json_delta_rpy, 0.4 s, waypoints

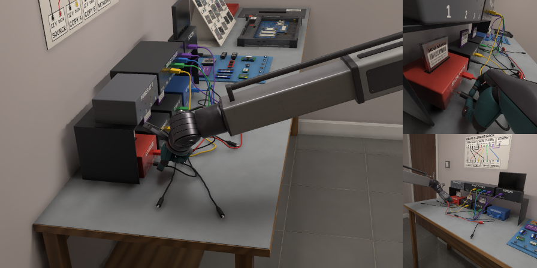R 829 252 21, 43 13 -89, 20 -98 -5, 0, tips 18 38 104, 20 57 104, 7 32 69, -8 29 63, -17 31 56. Base. Camera 180 1363 777, 38 -80 -46, -91 -41 -4

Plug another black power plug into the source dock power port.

{"arm": {"position": {"x": 4.3, "y": 2.7, "z": 1.9}, "rotation": {"roll": -0.3, "pitch": 0.8, "yaw": 0.6}, "thumb": {"thumb_x": 1.0, "thumb_y": 10.0, "thumb_z": -7.6}, "index": {"index_x": 1.3, "index_y": -6.6, "index_z": -3.4}, "middle": {"middle_x": 0.0, "middle_y": 1.0, "middle_z": 0.1}, "ring": {"ring_x": -0.1, "ring_y": 0.1, "ring_z": -1.4}, "little": {"little_x": 0.4, "little_y": 0.1, "little_z": 0.7}}}
